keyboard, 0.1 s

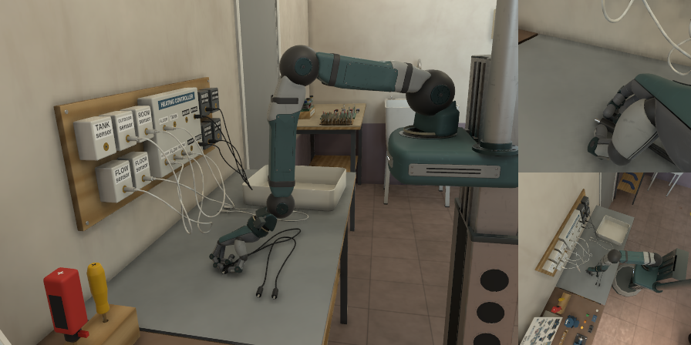R -122 564 978, -25 87 -44, -88 -1 47, 6, tips 18 31 106, 18 61 106, 6 43 73. Base. Camera 566, -2 28 96, 100 5 0

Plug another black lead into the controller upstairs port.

> x4 index 1 -2 1
